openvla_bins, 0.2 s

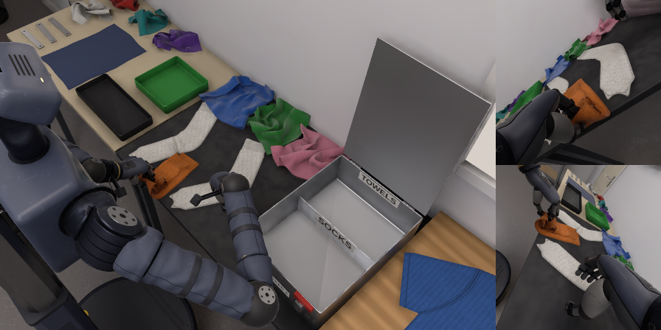R -80 104 1385, 2 61 79, -37 -73 57, 53, tips 15 13 124, 21 81 125, 4 81 125, -12 81 122, -27 82 109. L -328 59 1513, 14 51 85, -73 63 -26, 3, tips 16 -41 123, 20 -60 126, 4 -58 125, -13 -54 122, -28 -54 109. Base. Camera 2062, -1 -61 -79

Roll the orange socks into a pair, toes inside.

128 128 128 128 128 128 139 128 128 128 128 128 128 128 128 128 128 128 128 128 128 128 130 122 123 118 118 134 0 128 128 128 128 129 127 128 129 128 128 128 128 128 128 128 128 128 128
